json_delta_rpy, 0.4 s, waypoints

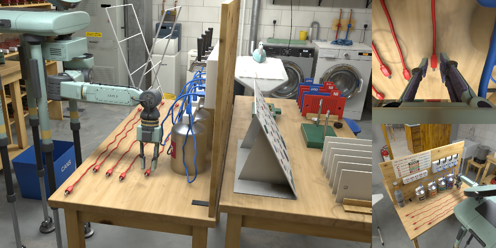R 679 -413 836, 0 -15 -99, 100 1 0, 28. Base. Camera 1012 -1553 1458, -16 92 -36, 98 18 3

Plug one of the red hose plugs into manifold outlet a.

{"arm": {"position": {"x": -0.4, "y": 2.0, "z": -16.0}, "rotation": {"roll": 0.1, "pitch": 0.3, "yaw": 0.1}}}
